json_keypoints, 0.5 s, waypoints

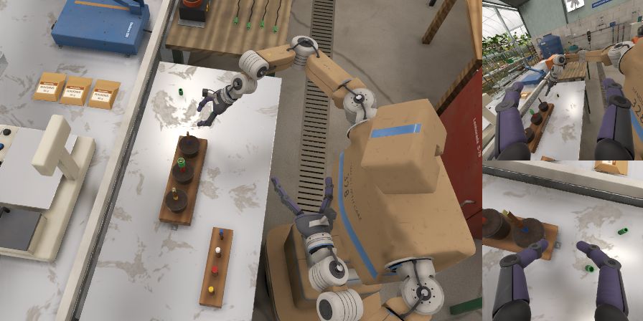R 520 -449 146, 64 -4 -76, -7 -100 0, 46, tips 0 -32 146, 0 31 147. L 279 -12 462, 4 -100 -7, -97 -2 -25, 126, tips 0 75 146, 0 -74 147. Base. Camera 520 392 1387, -9 -46 -88, -99 12 4
{"right": {"points": [442.3, -444.2, 238.0, 521.7, -416.7, 146.3, 517.4, -482.3, 146.4], "thumb": [0.0, -31.5, 146.2], "index": [0.0, 30.8, 146.6]}, "left": {"points": [274.9, 108.1, 470.7, 208.7, -13.0, 444.1, 350.3, -10.1, 480.1], "thumb": [0.0, 74.6, 146.0], "index": [0.0, -74.1, 146.5]}, "base": [0.0, 0.0, 0.000]}

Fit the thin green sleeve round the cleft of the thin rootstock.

{"right": {"points": [472.3, -604.0, 158.3, 571.6, -614.5, 84.1, 543.4, -673.8, 83.9], "index": [0.0, 31.2, 146.5]}, "left": {"points": [274.5, 107.3, 470.6, 208.3, -13.8, 444.1, 349.9, -10.9, 480.2]}}
